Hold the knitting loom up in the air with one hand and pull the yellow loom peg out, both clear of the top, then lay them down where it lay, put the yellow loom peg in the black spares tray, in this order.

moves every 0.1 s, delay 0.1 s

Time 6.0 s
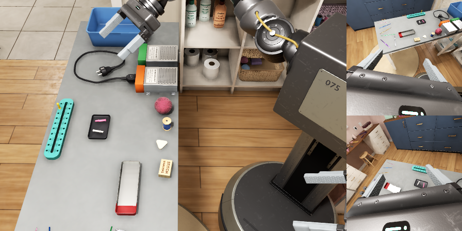C553 R458634409428547450448510585110e523615501 L561646310424558527545518588110e650611241

hold
R500502500 L500502500
R500508500e500508500 L500508500e500508500
R500516500e500516500 L500516500e500516500
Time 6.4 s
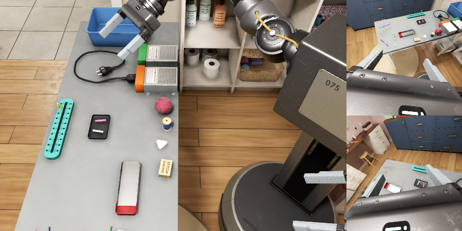C553 R458635409428548450448510585110e523616501 L561646310423558527545518588110e650611241

R500523500e500523500 L500524500e500524500
R500528500e500527501 L500528500e499527499
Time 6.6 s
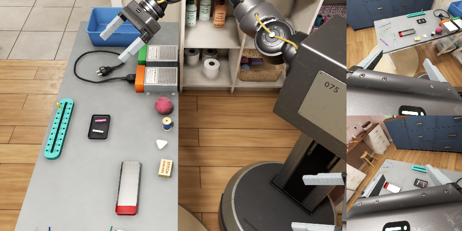C553 R459638409428548450448510585110e523618501 L561649310424558527545518588110e650614241

R500529500e500527501 L500529500e499528499
R500526500e500526500 L500526500e500526499
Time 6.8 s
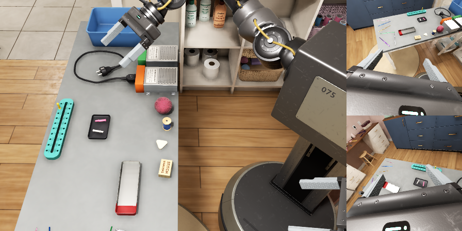C553 R458643409428548450448510585110e523623502 L561655310424558527545518588110e650619241

R500524500e500524500 L500524500e500524500
R501524500e500524500 L501524500e500524500
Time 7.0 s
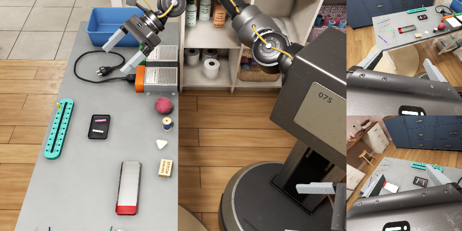C553 R458648409428547450448510585110e523629502 L561660310424558527545518588110e650624241

R500523500e500523500 L500522500e500523500
R500522500e500523500 L500523500e501523500
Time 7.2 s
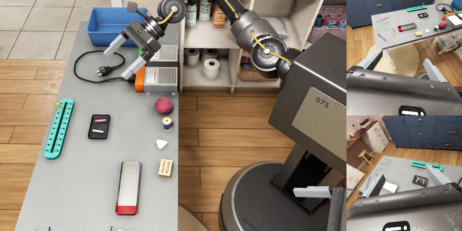C553 R458653409428548450448510585110e523633502 L561665310424558527545518588110e650629241

R500521500e500522500 L500521500e501522501
R500516500e501519499 L501517500e502519501
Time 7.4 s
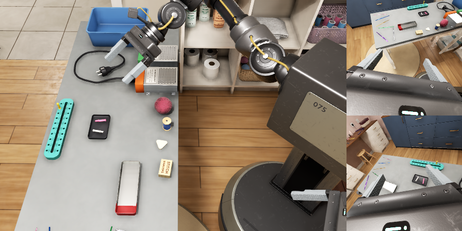C553 R458657409428547450448510585110e523638502 L561669310423558527545518588110e650634241

R500509500e500512499
L500503500
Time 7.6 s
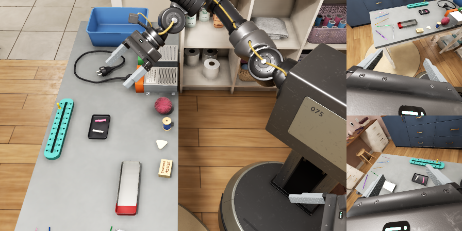C553 R458661409428548450448510585110e523642502 L561673310424558527545518588110e650638241

hold
L500501500
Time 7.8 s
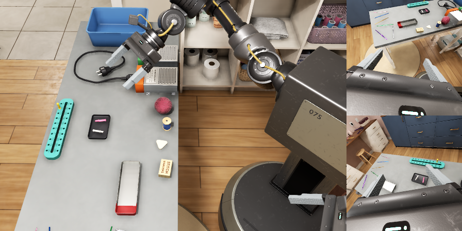C553 R458662409428547450448510585110e523643501 L561673310423558527545518588110e650639241

hold
hold
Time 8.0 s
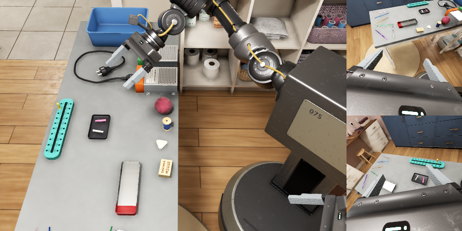C553 R458662409428548450448510585110e523643501 L561674310424558527545518588110e650639241

R498502501501499500492
R495504502502497499500
R490507503503494499500
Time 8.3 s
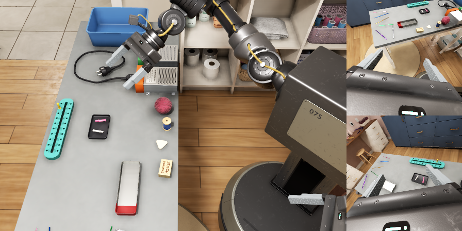C553 R458662409428548450447510584110e523643501 L561674310423558527545518588110e650639241

R486509505504492498500
R480513506506489498500
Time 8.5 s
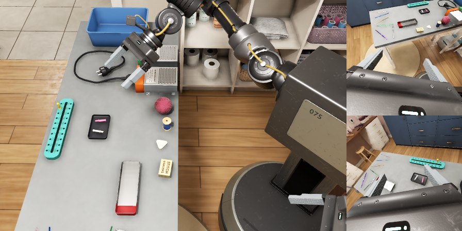C553 R456663410430549448445509583102e523645502 L561674310423558527545518588110e650639241

R475517508508487497500
R469521509510483496500
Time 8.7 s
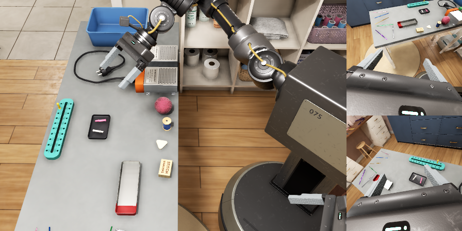C553 R453665411435552445439507579102e522647502 L561674310423558527545518588110e650639241

R466523511511482496500
R470520510510484497500
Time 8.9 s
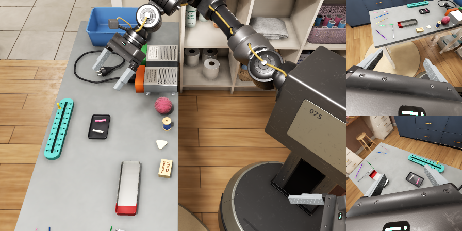C553 R447669413442558442431503572102e520649501 L561674310423558527545518588110e650639241

R476516509508487498500
R481512507506490498500
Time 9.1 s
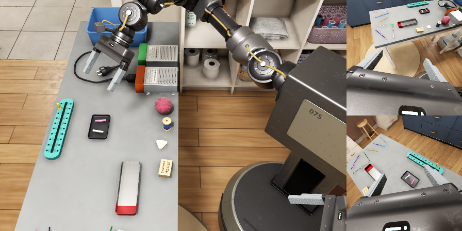C553 R441674415451563440423500564102e516650498 L561674310423558527545518588110e650639241

R482511506506490498500e476512483
R482512506506491498500
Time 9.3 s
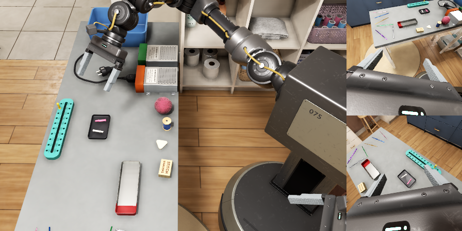C553 R437676416456566439418499558102e512651496 L561674310423558527545518588110e650639241

R482514507506491497500
R483513508506491498500
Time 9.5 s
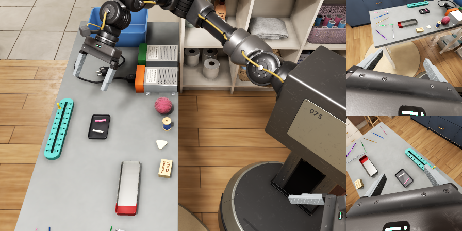C553 R433678417461569439415498552102e507653492 L561673310423558527545518588110e650639241

R484511507506491498500
R483510506506491498500e495461480
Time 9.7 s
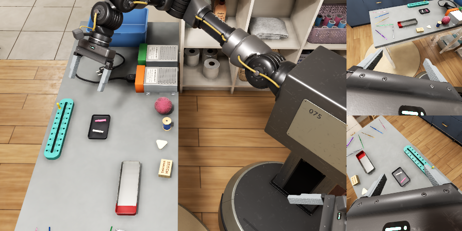C553 R430681419466572440412498547102e505650489 L561674310424558527545518588110e650639241

R482512506506491498500e493463476
R479516508506489498500e488465467
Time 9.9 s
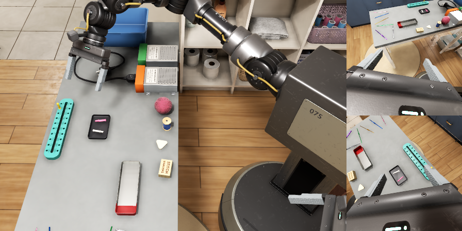C553 R427683420471575440409497541102e504642485 L561674310423558527545518588110e650639241

R474522510508486497500e480470454
R470526512509484497500e471480442
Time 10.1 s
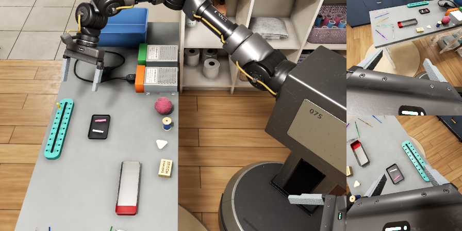C553 R423686421476578442406497534102e502635479 L561674310423558527545518588110e650639241

R469529512510484497500
R472530512509485497500
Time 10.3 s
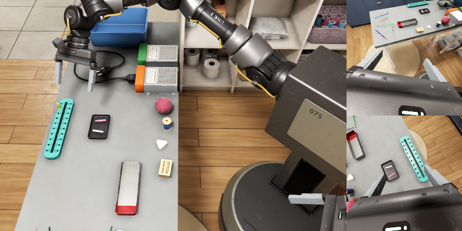C553 R417690423485582444403497523102e497630468 L561673310423558527545518588110e650638241

R477528510507488498500
R482524508506490499500
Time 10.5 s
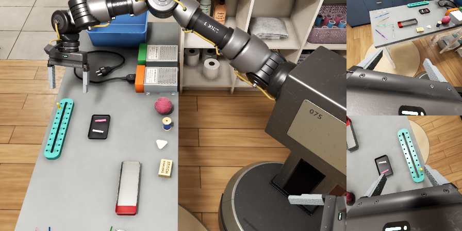C553 R411696426492585449401499513102e490633456 L561674309423558527545518588110e650639241

R488520506504494499500
R492516504503496499500
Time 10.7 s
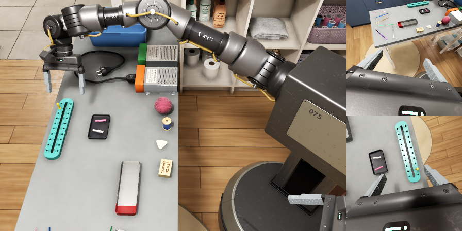C553 R408701427497587452400499505102e485639450 L561674310424558527545518588110e650639241

R496512502
R498508501
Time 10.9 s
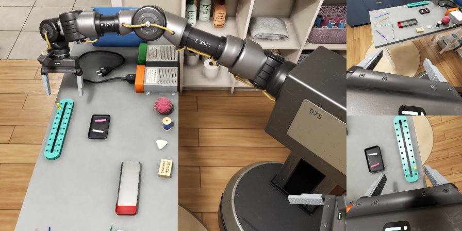C553 R406704428499589454400500502102e482644446 L561674310423558527545518588110e650639241

hold
hold
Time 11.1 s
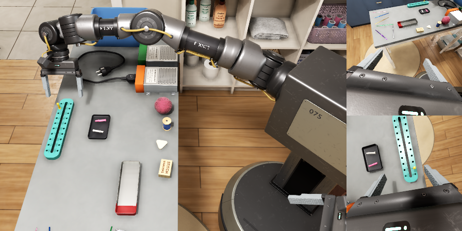C553 R405706428500589454400501501102e482646446 L561674310424558527545518588110e650639241

hold
hold
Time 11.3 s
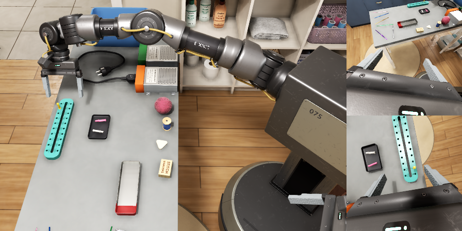C553 R405707428499589454400500502102e482646446 L561674310424558527545518588110e650639241

R500502500
R501505500
R501510500
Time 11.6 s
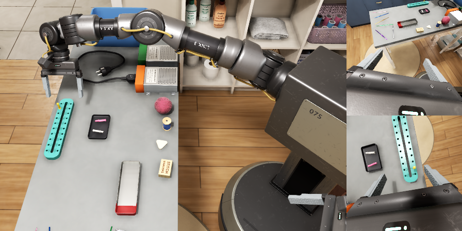C553 R405707428499589454400500502102e482646446 L561674310424558527545518588110e650639241

R500513500
R499518500
